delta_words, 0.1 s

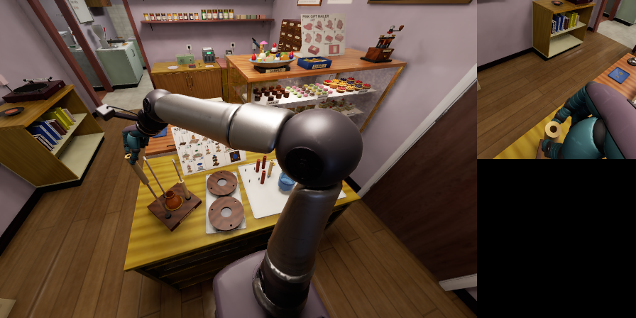R -342 350 365, -34 88 -33, -70 -1 71, 9, tips 15 29 124, 16 61 126, 6 45 64, -10 42 57, -22 42 51. Base. Camera 774, 0 70 72, 100 0 0

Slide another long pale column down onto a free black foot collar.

R down 41 away 1 tipaway 0 close 9t501509498i501491497m500500500r500500500l500500500 B500500500
